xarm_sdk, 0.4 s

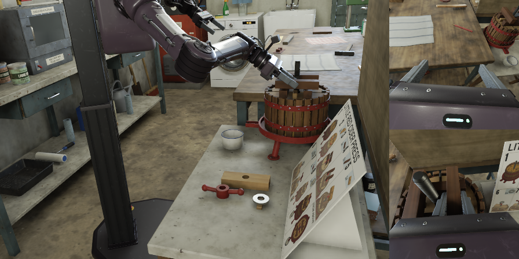R 580 -261 262, 70 -40 -59, -50 -86 0, 27. L 483 371 378, 63 -53 -57, -64 -77 0, 110. Base. Camera 26 -1342 624, 16 90 -40, 98 -21 -7
right.set_servo_cartesian([580.0, -261.4, 261.9, -179.6, -53.8, -30.5])
right.set_gripper_position(212)
left.set_servo_cartesian([482.7, 371.4, 377.8, -180.0, -54.9, -40.1])
left.set_gripper_position(850)
base.move(0.0, 0.0, 0.0)

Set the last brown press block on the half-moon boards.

right.set_servo_cartesian([579.7, -260.8, 260.9, -179.2, -53.8, -30.7])
right.set_gripper_position(328)
left.set_servo_cartesian([482.5, 371.4, 378.0, -179.9, -54.9, -40.2])
base.move(0.0, -0.1, 0.0)
